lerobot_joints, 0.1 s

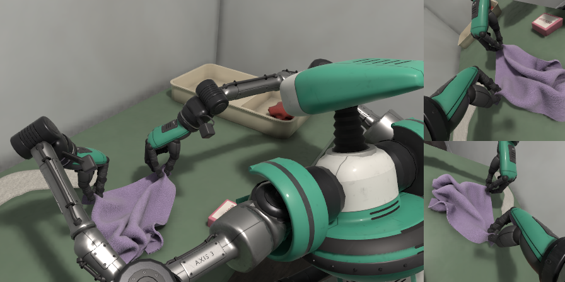R joints 141 -16 -87 78 93 -58 34, 418 320 84, 4 1 -100, 41 91 3, 0, tips 15 37 125, 23 52 126, 7 53 126, -10 43 56, -22 42 51. L joints 130 107 -79 98 125 -97 -59, 412 484 80, 3 -1 -100, -50 87 -3, 1, tips 14 -35 125, 24 -50 125, 6 -51 126, -10 -42 56, -22 -41 51. Torso joints 44. Base. Camera -282 637 644, 72 -46 -52, -51 -86 6
{"right_j1.pos": 140.9, "right_j2.pos": -15.8, "right_j3.pos": -87.2, "right_j4.pos": 77.7, "right_j5.pos": 92.5, "right_j6.pos": -58.5, "right_j7.pos": 34.1, "right_grip.pos": 0, "right_thumb_x.pos": 14.8, "right_thumb_y.pos": 37.4, "right_thumb_z.pos": 125.4, "right_index_x.pos": 23.5, "right_index_y.pos": 51.6, "right_index_z.pos": 125.9, "right_middle_x.pos": 7.1, "right_middle_y.pos": 52.7, "right_middle_z.pos": 126.1, "right_ring_x.pos": -10.4, "right_ring_y.pos": 43.1, "right_ring_z.pos": 55.8, "right_little_x.pos": -21.8, "right_little_y.pos": 41.8, "right_little_z.pos": 50.8, "left_j1.pos": 130.4, "left_j2.pos": 106.6, "left_j3.pos": -78.9, "left_j4.pos": 98.5, "left_j5.pos": 124.7, "left_j6.pos": -96.6, "left_j7.pos": -59.2, "left_grip.pos": 1, "left_thumb_x.pos": 13.8, "left_thumb_y.pos": -34.5, "left_thumb_z.pos": 125.2, "left_index_x.pos": 23.9, "left_index_y.pos": -49.7, "left_index_z.pos": 125.5, "left_middle_x.pos": 5.9, "left_middle_y.pos": -51.2, "left_middle_z.pos": 126.0, "left_ring_x.pos": -10.3, "left_ring_y.pos": -41.9, "left_ring_z.pos": 56.4, "left_little_x.pos": -21.7, "left_little_y.pos": -41.5, "left_little_z.pos": 51.1, "t1.pos": 43.7, "forward.pos": 0.0, "left.pos": 0.0, "turn_left.pos": 0.0}

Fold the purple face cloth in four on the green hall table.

{"right_j1.pos": 141.9, "right_j2.pos": -10.0, "right_j3.pos": -85.4, "right_j4.pos": 79.6, "right_j5.pos": 92.5, "right_j6.pos": -60.3, "right_j7.pos": 31.2, "right_grip.pos": 0, "right_thumb_x.pos": 16.8, "right_thumb_y.pos": 59.4, "right_thumb_z.pos": 117.2, "right_index_x.pos": 20.8, "right_index_y.pos": 41.2, "right_index_z.pos": 122.0, "right_middle_x.pos": 5.7, "right_middle_y.pos": 42.8, "right_middle_z.pos": 121.2, "right_ring_x.pos": -10.6, "right_ring_y.pos": 42.7, "right_ring_z.pos": 55.8, "right_little_x.pos": -21.1, "right_little_y.pos": 40.9, "right_little_z.pos": 51.7, "left_j1.pos": 130.9, "left_j2.pos": 102.7, "left_j3.pos": -75.2, "left_j4.pos": 100.8, "left_j5.pos": 123.3, "left_j6.pos": -92.7, "left_j7.pos": -50.4, "left_grip.pos": 0, "left_thumb_x.pos": 17.3, "left_thumb_y.pos": -56.7, "left_thumb_z.pos": 117.3, "left_index_x.pos": 20.7, "left_index_y.pos": -39.6, "left_index_z.pos": 121.5, "left_middle_x.pos": 5.3, "left_middle_y.pos": -42.0, "left_middle_z.pos": 120.8, "left_ring_x.pos": -10.5, "left_ring_y.pos": -42.1, "left_ring_z.pos": 56.3, "left_little_x.pos": -21.0, "left_little_y.pos": -40.8, "left_little_z.pos": 51.4, "t1.pos": 43.8, "forward.pos": 0.1, "left.pos": 0.1, "turn_left.pos": 0.0}
